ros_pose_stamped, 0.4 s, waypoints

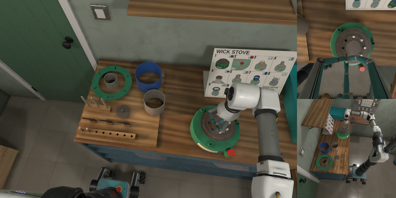R 429 -571 1052, 0 0 -100, -46 -89 0, 6, tips 0 -9 199, 8 5 199, -8 4 200. Base. Camera 109 -331 1893, 44 10 -89, 14 -99 -4
pose: {position: {x: 0.4291, y: -0.5708, z: 1.0517}, orientation: {x: -0.972, y: 0.235, z: -0.001, w: 0.000}}
gripper: {position: 0.0056}
thumb: {thumb_x: 0.0000, thumb_y: -0.0092, thumb_z: 0.1987}
index: {index_x: 0.0078, index_y: 0.0046, index_z: 0.1992}
middle: {middle_x: -0.0083, middle_y: 0.0043, middle_z: 0.1998}
base: {forward: 0.0000, left: 0.0000, turn_left: 0.000}

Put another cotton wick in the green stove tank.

pose: {position: {x: 0.4232, y: -0.5709, z: 1.0423}, orientation: {x: -0.972, y: 0.235, z: -0.001, w: 0.000}}
gripper: {position: 0.0000}
thumb: {thumb_x: 0.0000, thumb_y: -0.0038, thumb_z: 0.1969}
index: {index_x: -0.0017, index_y: 0.0002, index_z: 0.1952}
middle: {middle_x: 0.0005, middle_y: 0.0002, middle_z: 0.1965}
base: {forward: 0.0000, left: -0.0001, turn_left: 0.000}
